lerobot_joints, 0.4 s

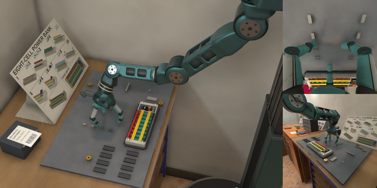R joints 9 34 51 38 -68 109, 592 -18 35, 0 0 -100, -61 -79 0, 86, tips 0 -50 153, 37 22 152, -52 30 153. Torso joints 833. Base. Camera 271 1108 1267, 11 -72 -68, -99 -14 0
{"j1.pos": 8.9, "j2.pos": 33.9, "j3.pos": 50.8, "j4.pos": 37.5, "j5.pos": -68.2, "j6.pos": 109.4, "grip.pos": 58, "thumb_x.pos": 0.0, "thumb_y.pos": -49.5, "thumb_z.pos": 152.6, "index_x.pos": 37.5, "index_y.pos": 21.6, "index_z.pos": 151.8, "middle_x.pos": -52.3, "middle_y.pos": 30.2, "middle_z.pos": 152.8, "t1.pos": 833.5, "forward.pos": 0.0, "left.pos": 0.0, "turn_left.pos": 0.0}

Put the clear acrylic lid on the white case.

{"j1.pos": 8.7, "j2.pos": 28.0, "j3.pos": 69.7, "j4.pos": 35.8, "j5.pos": -78.8, "j6.pos": 116.5, "grip.pos": 28, "thumb_x.pos": 0.0, "thumb_y.pos": -35.3, "thumb_z.pos": 149.9, "index_x.pos": 18.9, "index_y.pos": 11.3, "index_z.pos": 147.0, "middle_x.pos": -24.1, "middle_y.pos": 14.1, "middle_z.pos": 147.8, "t1.pos": 833.2, "forward.pos": 0.0, "left.pos": 0.0, "turn_left.pos": 0.0}
